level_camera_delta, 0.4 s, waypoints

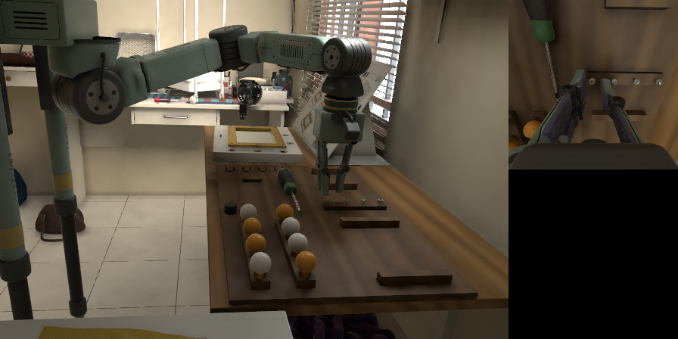R 170 305 806, 0 100 0, 99 0 13, 20. Base. Camera 366, 2 33 94, 100 -5 0

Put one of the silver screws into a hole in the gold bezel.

R500522498 B500500500
